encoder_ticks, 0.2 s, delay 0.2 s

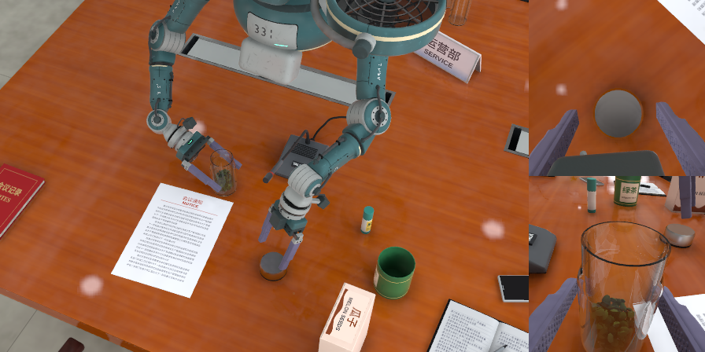R joints 14 34 -47 65 -50 53 -117, 293 -60 56, 16 92 -36, 99 -17 1, 80. L joints 44 21 -43 62 46 -68 -12, 471 150 82, 30 -20 -93, -56 -83 0, 80. Torso joints 613. Camera 1290 511 1510, -56 -26 -79, -40 91 -1
2210,2439,1509,2787,1476,2646,713,80,2550,2284,1554,2748,2568,1279,1914,80,613

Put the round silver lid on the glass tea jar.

2206,2449,1512,2809,1470,2639,728,80,2551,2288,1554,2758,2569,1272,1919,80,605
